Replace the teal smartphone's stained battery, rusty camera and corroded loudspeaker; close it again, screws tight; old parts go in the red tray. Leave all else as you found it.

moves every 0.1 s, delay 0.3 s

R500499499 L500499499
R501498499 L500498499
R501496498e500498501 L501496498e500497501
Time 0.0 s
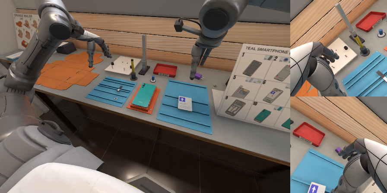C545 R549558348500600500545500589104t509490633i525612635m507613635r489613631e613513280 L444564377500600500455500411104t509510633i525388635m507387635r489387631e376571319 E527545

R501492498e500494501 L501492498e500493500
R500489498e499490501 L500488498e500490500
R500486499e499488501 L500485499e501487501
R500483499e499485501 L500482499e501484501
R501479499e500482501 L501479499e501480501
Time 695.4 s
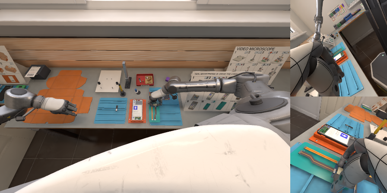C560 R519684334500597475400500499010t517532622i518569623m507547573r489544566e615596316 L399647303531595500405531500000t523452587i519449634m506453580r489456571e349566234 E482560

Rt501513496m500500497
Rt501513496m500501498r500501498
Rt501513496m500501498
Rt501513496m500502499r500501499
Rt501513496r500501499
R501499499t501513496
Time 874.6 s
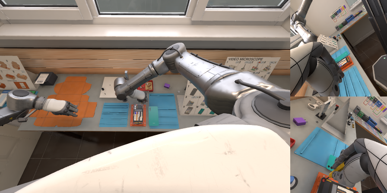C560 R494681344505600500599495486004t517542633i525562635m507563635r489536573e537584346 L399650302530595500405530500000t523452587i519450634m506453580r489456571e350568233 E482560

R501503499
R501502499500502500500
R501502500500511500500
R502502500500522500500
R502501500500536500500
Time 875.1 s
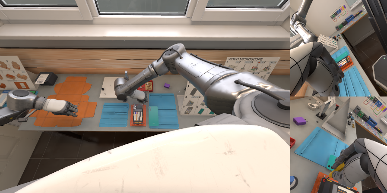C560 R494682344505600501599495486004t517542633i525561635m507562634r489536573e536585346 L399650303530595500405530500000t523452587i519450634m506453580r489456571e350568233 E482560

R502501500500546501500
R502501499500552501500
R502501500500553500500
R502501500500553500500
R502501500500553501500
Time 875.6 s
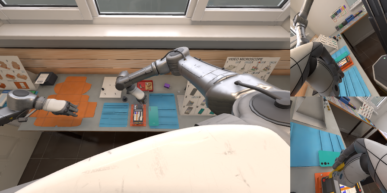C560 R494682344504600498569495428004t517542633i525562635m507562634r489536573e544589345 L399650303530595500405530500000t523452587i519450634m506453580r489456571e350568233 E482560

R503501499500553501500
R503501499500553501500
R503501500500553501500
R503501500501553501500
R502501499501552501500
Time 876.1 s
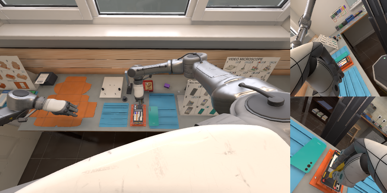C560 R494682344502600496482496402004t517542633i525562635m507562634r489536573e565593342 L398650302530595500405530500000t523452587i519450634m506453580r489456571e349568233 E482560

R502501499501550501500
R502501499501544501500
R502501499501538501500
R502502498501534501500
R501502498501533501500
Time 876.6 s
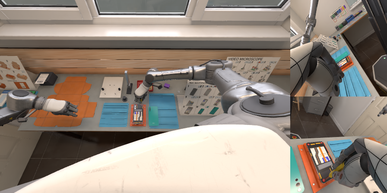C560 R493682344499600497412498452004t517542633i525561635m507563634r489536573e590596334 L398650303530595500405530500000t523452587i519450634m506453580r489456571e349568233 E482560

R501501498501537500500
R501501498501541500500
R501502498501547500500
R501501499501551499500
R501501498501553499500
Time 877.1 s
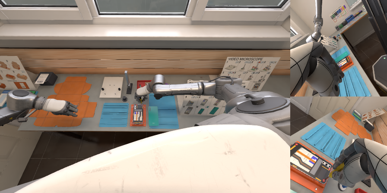C560 R493682344498600498401498515004t517542633i525562635m507563634r489536573e600612314 L398650303530595500405530500000t523452587i519450634m506453580r489456571e349568233 E482560

R501502499501552499500
R502502499501544498500
R502502499501532498500
R502502499501518499500
hold
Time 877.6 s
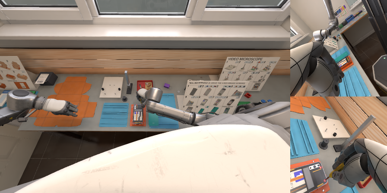C560 R493682344498600499443499582004t517542633i525561635m507563634r489536573e589636285 L398650303530595500405530500000t523452587i519450634m506453580r489456571e349568234 E482560

hold
hold
R501498499
R500497499500499500500
R500495499500492500500
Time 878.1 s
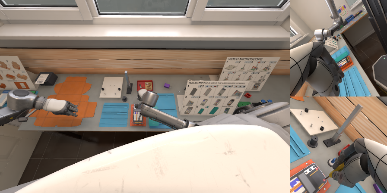C560 R494682344499600500462499593004t517542633i525561635m507563634r489536573e579641274 L398650303530595500405530500000t523452587i519450634m506453580r489456571e349568234 E482560

R501493499500482500500
R502494499500468500500
R502496499500456500500
R501498500500449501500
R501498500499446501500
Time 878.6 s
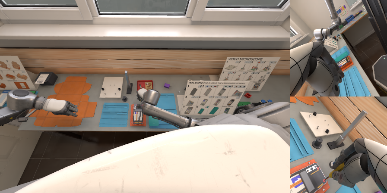C560 R493680344500600500440499580004t517542633i525562635m507563635r489536573e587637282 L398650303530595500405530500000t523452587i519450634m506453580r489456571e350568234 E482560

R502498499498445501500
R503497500498445501500
R503498501498445501500
R503497501498445500500e465447561
R501496500498445500500
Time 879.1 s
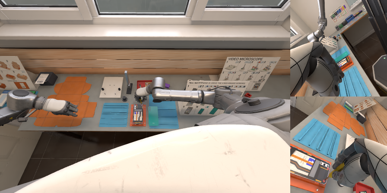C560 R493680343500600501400500497004t517542633i525562635m507562634r489536573e599608319 L398650303530595500405530500000t523452587i519450634m506453580r489456571e349568233 E482560

R499496498498444501500
R499496498498444500500
R500497498498444499500
R500498499499444499500
R500498499499445499500e443494511
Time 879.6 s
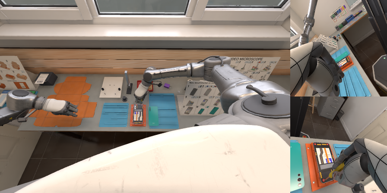C560 R494680343499600500440500420004t517542633i525562635m507563635r489536573e584593338 L398650302530595500405530500000t523452587i519450634m506453580r489456571e349568233 E482560

R500498499500447499500
R500498498500450499500
R501498498500462499500
R501498499501475498500
R501499499501487499500
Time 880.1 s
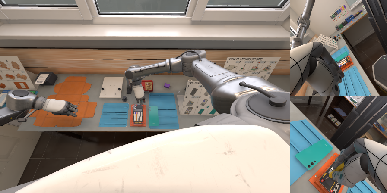C560 R494680343500600499540499408004t517542633i525562635m507563635r489536573e554590345 L398650302530595500405530500000t523452587i519450634m506453580r489456571e350568233 E482560

hold
hold
R501499502499500497500
R500500504497500496500
R500501503
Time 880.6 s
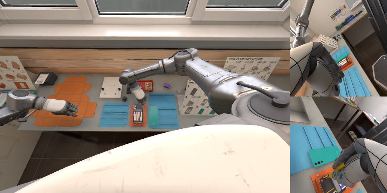C560 R494680343501600500560499420004t517542633i525562635m507563635r489536573e549589345 L399650302530595500405530500000t523452587i519450634m506453580r489456571e349568233 E482560

R501502500e492499500
R502503499
R502503499
hold
hold
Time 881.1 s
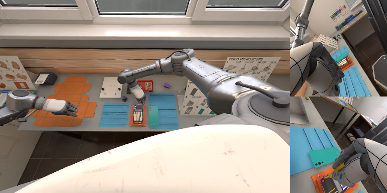C560 R494680344505600497560495420004t517542633i525562635m507563635r489536573e546589344 L399650302530595500405530500000t523452587i519450634m506453580r489456571e350568233 E482560

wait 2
R501500500
R501502500
R501503499
R501503499
hold
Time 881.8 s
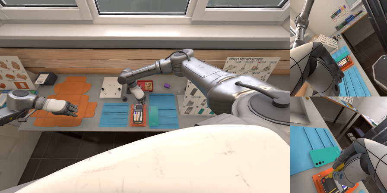C560 R494682344505600497560495420004t517542633i525562635m507563635r489536573e545590344 L399650302530595500405530500000t523452587i519450634m506453580r489456571e350568233 E482560

R502502500500506500500
R502501500500516500500
R502501500500529500500
R502501500500542500500
R503501500500550500500
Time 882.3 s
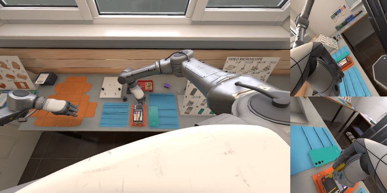C560 R494682344505600497552495415004t517542633i525562635m507562634r489536573e547591344 L399650303530595500405530500000t523452587i519450634m506453580r489456571e350568233 E482560

R503501500500552501500
R503501499500553501500
R503501499501553501500
R503502499501552501500
R503502499501551501500
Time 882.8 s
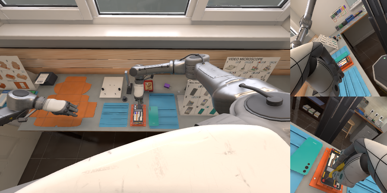C560 R493682344502600495480495402004t517542633i525562635m507562634r489536573e562594343 L398650302530595500405530500000t523452587i519450634m506453580r489456571e349568233 E482560

R503501499501547501500
R503501499501542501500
R502502498501537501500
R501502497501535501500
R502502497501536500500
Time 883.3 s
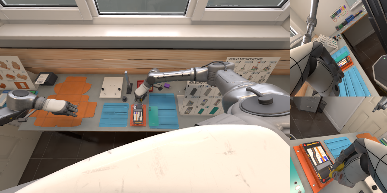C560 R493682344499600497408498460004t517542633i525562635m507563634r489536573e592598332 L398650303530595500405530500000t523452587i519450634m506453580r489456571e349568233 E482560

R502502498501540500500
R501502498501545499500
R501501498501550499500
R502502499501547499500
R502502499502538499500
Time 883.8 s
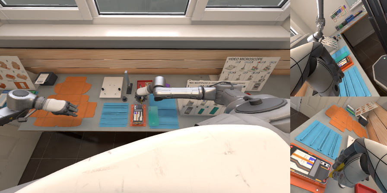C560 R493682344498600498404498528004t517542633i525562635m507563634r489536573e599617308 L398650303530595500405530500000t523452587i519450634m506453580r489456571e349568233 E482560

R501502499502525499500
hold
hold
hold
hold
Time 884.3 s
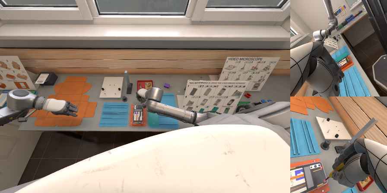C560 R493682345498600500434498575004t517542633i525562635m507563634r489536573e590635285 L398650303530595500405530500000t523452587i519450634m506453580r489456571e350568234 E482560

R501497499
R501495499
R502493499
R502493499
hold
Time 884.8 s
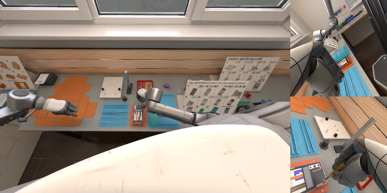C560 R493681344498600501434498575004t517542633i525562635m507563635r489536573e589635285 L398650303530595500405530500000t523452587i519450634m506453580r489456571e349568233 E482560

R501497499
hold
hold
hold
Re492505492
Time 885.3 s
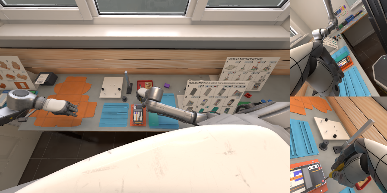C560 R493679344498600501434498575004t517542633i525562635m507563635r489536573e590635285 L398650303530595500405530500000t523452587i519450634m506453580r489456571e349568233 E482560

Re486511482
Re485511482
R501500499500501500500
hold
hold
R501499500
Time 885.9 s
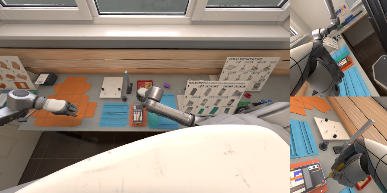C560 R493679344498600500434499575004t517542633i525562635m507563635r489536573e586638279 L398650303530595500405530500000t523452587i519450634m506453580r489456571e349568233 E482560

hold
hold
R501497499500498500500
R501496498500495500500
R502495495500485501500
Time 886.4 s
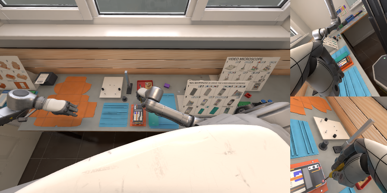C560 R493679344498600500434499576004t517542633i525562635m507563635r489536573e585638279 L398650303530595500405530500000t523452587i519450634m506453580r489456571e349568233 E482560

R502495491500473501500
R502497487500460501500
R502498485499451501500
R503499483498447501500
R503499483498446501500e506442573
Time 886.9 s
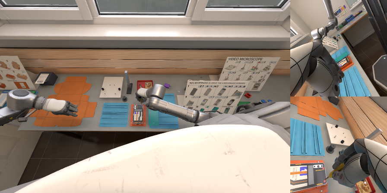C560 R493678341498600501411498546004t517542633i525562635m507563635r489536573e596630291 L398650303530595500405530500000t523452587i519450634m506453580r489456571e349568234 E482560

R503499483498445501500e489448566
R502498483498445501500e475458557
R501497483498445501500e464470547
R501497482498445500500
R501497481498445500500
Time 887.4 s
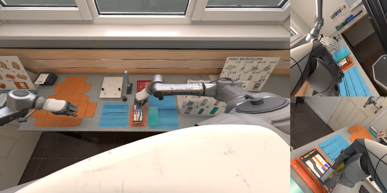C560 R494678332499600499412498453004t517542633i525562635m507563634r489536573e596604324 L398650303530595500405530500000t523452587i519450634m506453580r489456571e349568233 E482560

R500498481498445499500
R500498482498445499500
R501498482499445499500
R501499482500445499500
R501499481500445498500
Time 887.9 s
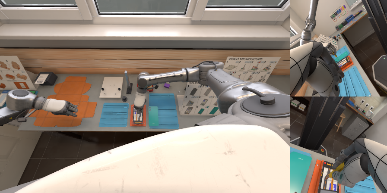C560 R494678323500600497490497401004t517542633i525562635m507563635r489536573e573598338 L398650302530595500405530500000t523452587i519450634m506453580r489456571e349568233 E482560

R501499481500445498500e448493505
R501499482500445499500e452493503
R501499482501445499500e451486504
R502499482501447499500e450481504
R502500484501453499500e453477503
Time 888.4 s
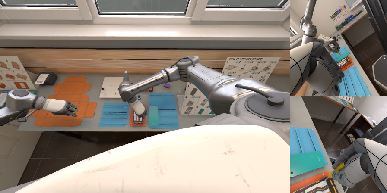C560 R495678314503600498571497429004t517542633i525562635m507563635r489536573e554596341 L398650302530595500405530500000t523452587i519450634m506453580r489456571e350568233 E482560

R502501487500462499500e459480500
R502501492500477499500e474487499
R502501496500489500500
hold
hold
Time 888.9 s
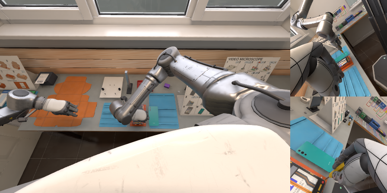C560 R495678307504600502600496506004t517542633i526562635m507563635r489536573e529586343 L399650303530595500405530500000t523452587i519450634m506453580r489456571e350568233 E482560

hold
hold
R499500500500500499500
R498500501500500498500
R499501501500500498500
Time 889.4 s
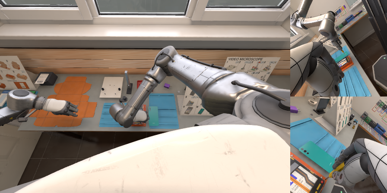C560 R495679307503600502600497509004t517542633i526562635m507563635r489536573e528586343 L399650303530595500405530500000t523452587i519450634m506453580r489456571e350568233 E482560

R500504500
R501505499
R501505499
hold
hold
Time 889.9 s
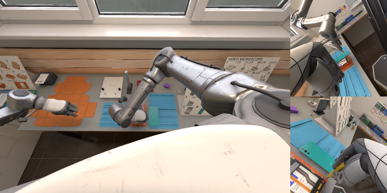C560 R494680307506600502599494509004t517542633i525562635m507563635r489536573e526587342 L399650303530595500405530500000t523452587i519450634m506453580r489456571e350568233 E482560

hold
R501500499
hold
R502502500
R502503500
R501503499
R501503499
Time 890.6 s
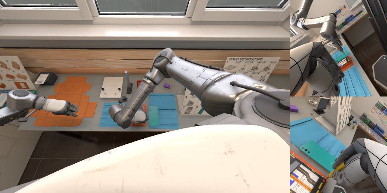C560 R494681307506600502599494509004t517542633i526562635m507563635r489536573e526588341 L399650303530595500405530500000t523452587i519450634m506453580r489456571e350568233 E482560

R501502499500506500500
R501501500500516500500
R502501500500529501500
R502501500500543501500
R502501500500551500500
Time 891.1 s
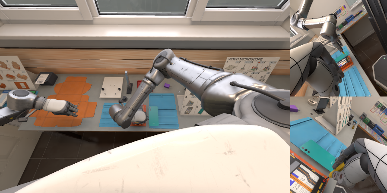C560 R494682307506600502600494503004t517542633i525562635m507562634r489536573e528589341 L399650303530595500405530500000t523452587i519450634m506453580r489456571e350568233 E482560

R502501500499553500500
R502501500499554501500
R502501500500554501500
R502501499500554501500
R502501499500554501500
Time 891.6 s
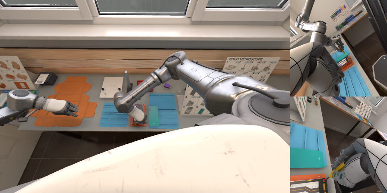C560 R494682307505600497571494430004t517542633i526562635m507562634r489536573e547594343 L399650303530595500405530500000t523452587i519450634m506453580r489456571e350568233 E482560

R502501500500554501500
R502501500501554501500
R502501499501554501500
R503501499501553501500
R503501499501551501500
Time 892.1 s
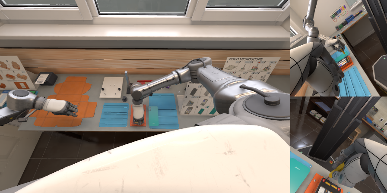C560 R494682307502600495493496400004t517542633i526562635m507563634r489536573e570597339 L398650303530595500405530500000t523452587i519450634m506453580r489456571e349568233 E482560

R502501498501549501500
R501501498501550501500
R501502498501551501500
R501502498502553500500
R501501498502554499500
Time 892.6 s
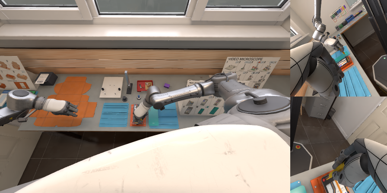C560 R494682307499600497411497454004t517542633i526562635m507563634r489536573e601611314 L398650303530595500405530500000t523452587i519450634m506453580r489456571e349568233 E482560

R501501498502555499500
R502502499502555499500
R502502499501549499500
R502502499501538499500
R502502499501525499500
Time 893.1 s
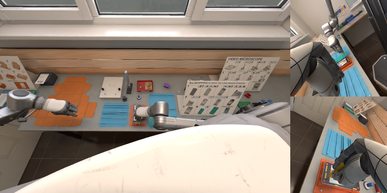C560 R493682307498600499411498545004t517542633i526562635m507563634r489536573e597637262 L398650303530595500405530500000t523452587i519450634m506453580r489456571e349568234 E482560

hold
R502502499501503499500
hold
hold
R501499499
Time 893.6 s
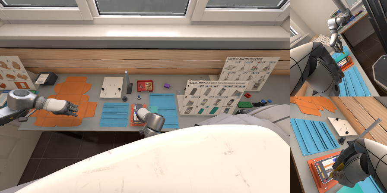C560 R494682308498600500442498581004t517542633i526562635m507563634r489536573e585641242 L398650303530595500405530500000t523452587i519450634m506453580r489456571e350569234 E482560

R501498499500499500500
R502495499500493500500
R502493500500483500500
R502494500499469500500
R501497500499456501500
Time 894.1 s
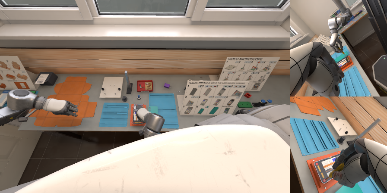C560 R494682307499600501441498581004t517542633i526562635m507563635r489536573e586641243 L398650303530595500405530500000t523452587i519450634m506453580r489456571e350568234 E482560

R501498500499449501500
R502499500498446501500
R502498500498445501500
R503498500498445501500
R503498500497445501500
